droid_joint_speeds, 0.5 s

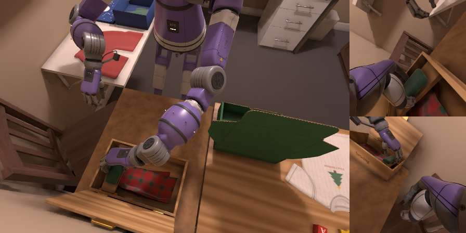R joints 20 50 -16 138 20 -78 44, 401 -224 902, 7 0 -100, 100 0 7, 22, tips 15 28 124, 21 65 125, 4 65 125, -12 66 122. L joints 78 4 -49 40 87 -52 -90, 639 -61 861, 35 -22 -91, 4 98 -22, 38, tips 15 -21 124, 21 -74 125, 5 -75 125, -12 -75 122. Torso joints 461. Base. Camera 733 158 1527, -47 -8 -88, -24 97 3

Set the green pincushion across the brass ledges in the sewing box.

[0.00, 0.00, 0.00, 0.00, 0.00, 0.00, 0.00, 0.77, 0.000, 0.000, 0.000, 0.000, 0.000, 0.000, 0.000, 0.000, 0.000, 0.000, 0.000, 0.000, 0.07, -0.07, -0.16, -0.05, -0.21, 0.02, 0.18, 0.76, 0.000, 0.000, 0.000, 0.000, 0.000, 0.000, 0.000, 0.000, 0.000, 0.000, 0.000, 0.000, 0.000, 0.000, 0.000, 0.000]
